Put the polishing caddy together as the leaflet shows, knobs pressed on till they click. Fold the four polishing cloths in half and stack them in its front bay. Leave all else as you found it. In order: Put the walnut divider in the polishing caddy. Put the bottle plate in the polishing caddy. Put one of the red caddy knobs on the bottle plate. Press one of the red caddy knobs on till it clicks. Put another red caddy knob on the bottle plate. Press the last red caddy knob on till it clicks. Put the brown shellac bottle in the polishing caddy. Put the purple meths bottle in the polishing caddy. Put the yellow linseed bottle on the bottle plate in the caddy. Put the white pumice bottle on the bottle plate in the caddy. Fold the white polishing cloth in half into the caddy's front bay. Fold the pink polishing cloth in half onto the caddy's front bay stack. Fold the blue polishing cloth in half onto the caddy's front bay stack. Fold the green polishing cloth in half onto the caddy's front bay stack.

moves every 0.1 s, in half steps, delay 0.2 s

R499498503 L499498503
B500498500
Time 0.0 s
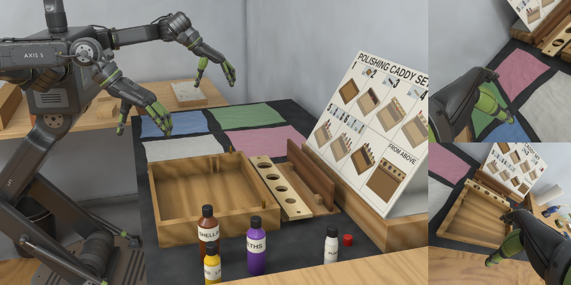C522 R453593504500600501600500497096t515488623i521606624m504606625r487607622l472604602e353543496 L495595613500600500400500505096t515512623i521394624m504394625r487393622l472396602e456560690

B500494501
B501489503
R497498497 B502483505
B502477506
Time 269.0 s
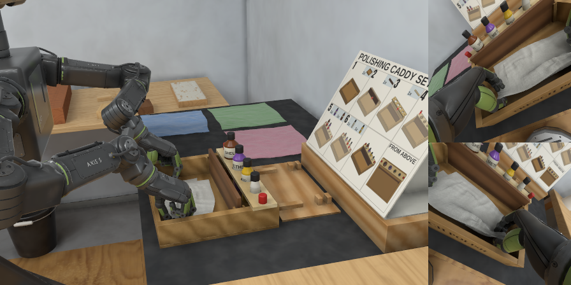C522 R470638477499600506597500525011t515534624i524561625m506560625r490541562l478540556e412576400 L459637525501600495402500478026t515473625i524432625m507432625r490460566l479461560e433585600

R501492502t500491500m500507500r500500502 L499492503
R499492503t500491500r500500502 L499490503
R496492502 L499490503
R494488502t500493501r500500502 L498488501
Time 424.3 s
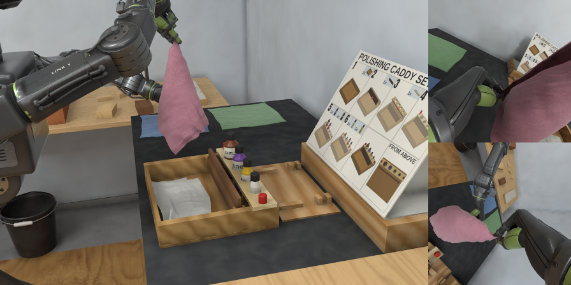C522 R469553574556582512454519586000t510541624i520546624m506545563r490543556l478542551e452540481 L477606579549541423415500447000t515463626i516448626m506456565r490459558l478459553e369581645

R500494489 L497490503507500501500
R500494485500498500500 L496486506507502501500m500499499r499499499
R499494483 L494484507509504501500r499499499
R500494480 L494482507510502502500r500498499
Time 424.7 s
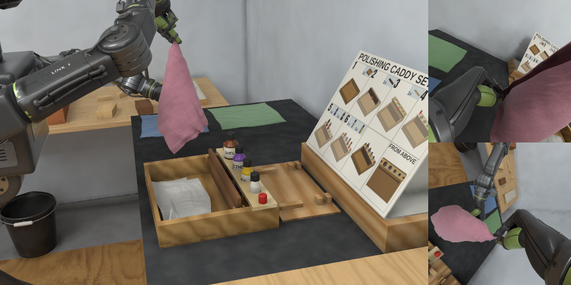C522 R469552572556582512453519586000t510541624i520546624m506545563r490543556l478542551e452540480 L477605580548543424415501447000t515463626i516448626m506455563r490458557l478458551e369579645

R500492480499500503500 L495482509511502504500
R500492480 L495480509512504503500r500499500
R500494480 L493480509512504503500
R501494478500498500500 L493478509512502503500
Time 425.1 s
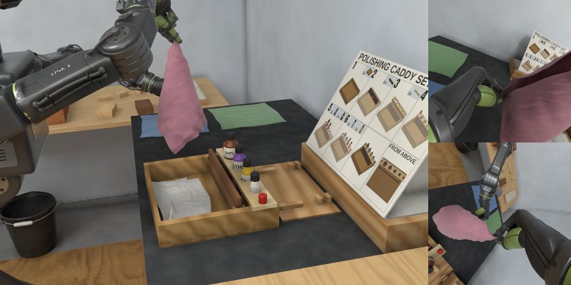C522 R470551569555583512453519586000t510541624i520546624m506545563r490543556l478542551e453540478 L476602583546550426414502449000t515463626i516448626m506455563r490457556l478458551e368575645

R501494478 L493476509514504503500
R501496478498498501500 L493474509514504503500
R501496478 L493474509514504503500
R501496478 L493474509515504504500
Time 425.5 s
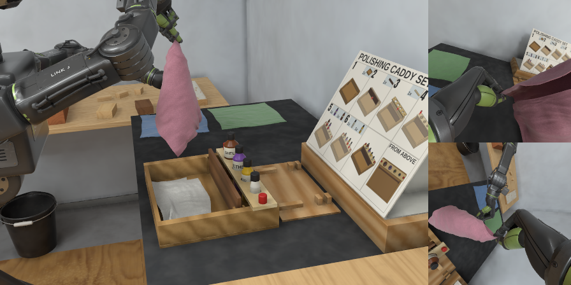C522 R470550565555583512452519586000t510541624i520546624m506545563r490543556l478542551e454540474 L474598585542558430413506452000t515462626i516448626m506455563r490457556l478458551e367572646

R501498478501500502500 L493472509515504504500
R501500478501498502500 L492470508515504504500
R501500476499498503500 L492470508515504504500
R502498475 L492470508517504504500
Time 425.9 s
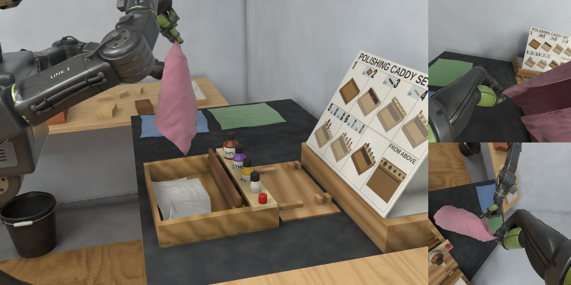C522 R471550561554583512451519585000t510541624i520546624m506545563r490543556l478542551e455541471 L473593588538567436411508455000t515462626i516448626m506455563r490457556l478458551e366569646

R503498477 L492470508517504504500
R501500478498498501500 L492470506517506504500
R501502478 L492470506515506504500
R502504480 L493470505515504504500
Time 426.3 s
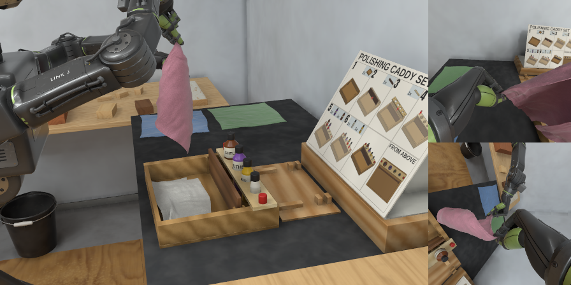C522 R472551556553584512450519585000t510541624i520546624m506545563r490543556l478542551e456542468 L471587591534575443410510459000t515462626i516448626m506455563r490457556l478458551e367567646

R502504480501498502500 L493470505517504504500
R502506480e502502484 L493470505517504504500
R503506481 L493468503517504504500
R501506482498500501500 L493468503517504504500
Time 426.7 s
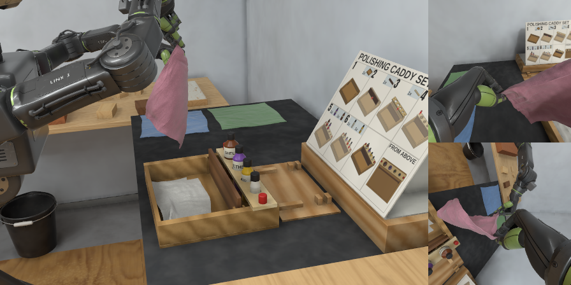C522 R473552552552585513449519584000t510541624i520546624m506545563r490543556l478542551e456544464 L470582593530582452408512463000t515462626i516448626m506455563r490457556l478458551e369564645

R500508485499498503500 L492470501517504504500
R503510486 L492472501515504504500
R503510486 L494472501515504504500
R500510485498498501500 L493472499515504504500
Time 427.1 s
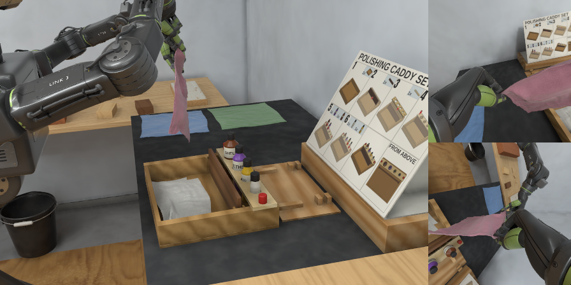C522 R474554549551585512448519583000t510541624i520546624m506545563r490543556l478542551e457546461 L468576594526588461406514468000t515462626i516448626m506455563r490457556l478458551e372562645

R501512487 L492472497515504504500
R502512488 L492474497515504504500
R501512491501500502500 L494476496514504503500
R501512491 L494478496512504503500
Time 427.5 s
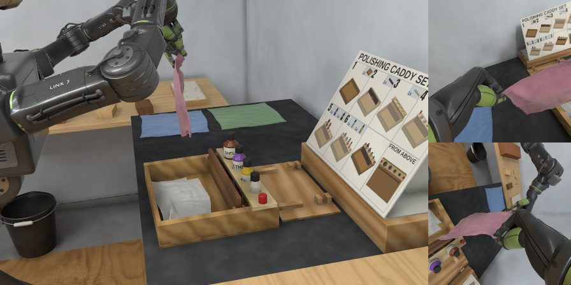C522 R474557547550586512447519582000t510541624i520546624m506545563r490543556l478542551e458548459 L467571595522593471405514472000t515463626i516448626m506455563r490457556l478458551e375559644

R501512491 L494478496512504503500
R499510492498498501500 L495478493512504503500
R499510492 L495480493512504503500
R499510494 L496482495512502502500
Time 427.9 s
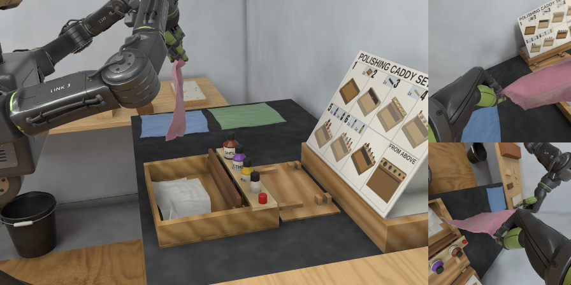C522 R475560546549586513446519582000t510541624i520546624m506545563r490543556l478542551e458550457 L466567595519596479404514476000t515463626i516448626m506455563r490457556l478458551e379556642

R499512494 L496484495510502502500
R499510494 L496486495510502502500e507484495
R500508496 L495488493508502503500
R500504496 L496488495504502500500
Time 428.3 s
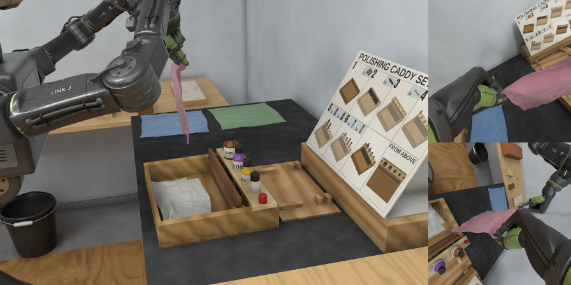C522 R475563545549586512446519582000t510541624i520546624m506545563r490543556l478542551e459552456 L465564594517598486403514479000t515463626i516448626m506455563r490457556l478458551e381553641

hold
hold
hold
hold
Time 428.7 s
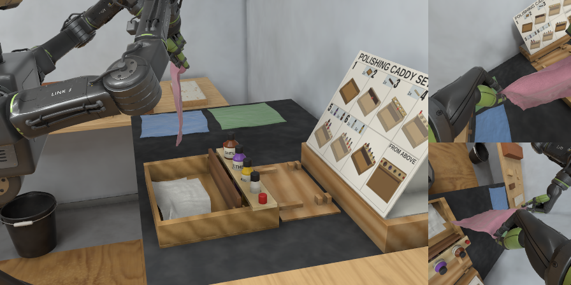C522 R475564545549586512446519582000t510541624i520546624m506545563r490543556l478542551e459552456 L465562594516598489403514481000t515463626i516448626m506455563r490457556l478458551e381552641

L498498496
hold
hold
hold
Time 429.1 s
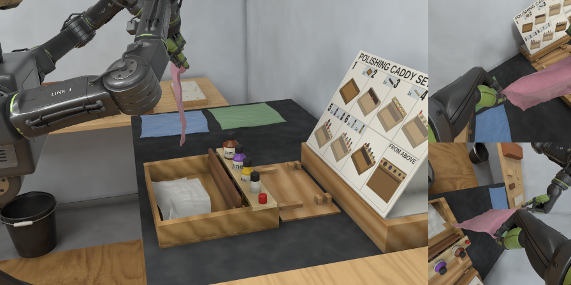C522 R475564545549586512446519582000t510541624i520546624m506545563r490543556l478542551e459552456 L465562594516598489403514481000t515463626i516448626m506455563r490457556l478458551e381552641

hold
hold
hold
hold
